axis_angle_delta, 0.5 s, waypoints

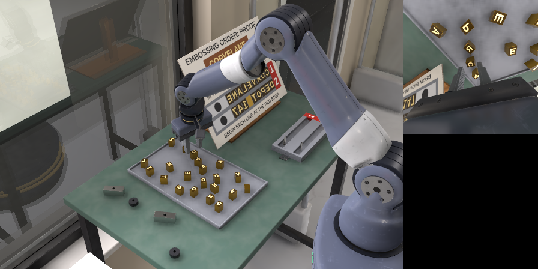R 565 -212 48, 6 -16 -99, 63 77 -9, 32. Base. Camera 212 780 874, 25 -76 -60, -95 -30 -2

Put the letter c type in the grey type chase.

position: 0.0 0.0 -1.6; rotation: -0.03 -0.18 -0.98 0.3; gripper: 1.6
base: 0.0 0.0 0.0
